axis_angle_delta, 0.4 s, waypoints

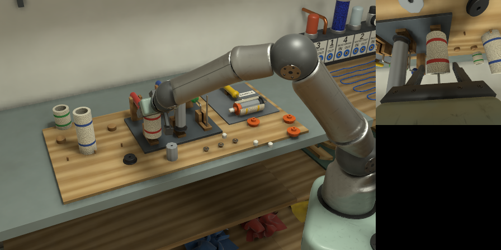R 664 -37 146, 54 -54 -65, 71 70 0, 72. Base. Camera 144 995 825, 30 -79 -54, -94 -35 -1

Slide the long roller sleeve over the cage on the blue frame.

position: 0.7 0.4 5.6; rotation: 0.00 0.00 1.00 1.5
base: 0.0 0.0 0.0
